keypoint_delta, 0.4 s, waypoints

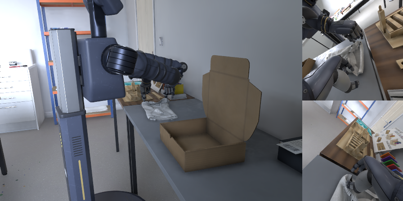R -65 386 1542, 0 100 0, -19 0 98, 19, tips 15 23 124, 15 71 126, 6 43 74, -10 40 66, -22 39 59. L 113 386 1561, 0 100 0, 81 0 58, 18, tips 15 -24 124, 15 -70 125, 6 -44 74, -10 -41 66, -22 -39 59. Base. Camera 433, -1 25 97, 100 4 0

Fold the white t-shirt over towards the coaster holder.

R497474498498500503501500494i499500500m500500499r500500500l500500500 L504474500502500504497500496t500500501i500500501m500500500r500500500l500500500 B500500500
